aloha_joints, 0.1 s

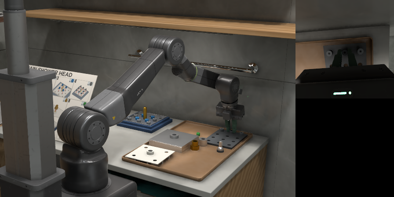R joints 9 70 39 4 53 -12, 823 -169 32, 31 1 -95, 2 -100 0, 16. Torso joints 475. Base. Camera -892 -849 677, 81 52 -27, 55 -84 1
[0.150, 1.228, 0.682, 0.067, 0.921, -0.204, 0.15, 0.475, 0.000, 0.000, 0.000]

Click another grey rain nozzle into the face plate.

[0.141, 1.201, 0.690, 0.063, 0.940, -0.192, 0.00, 0.476, 0.000, 0.000, 0.000]
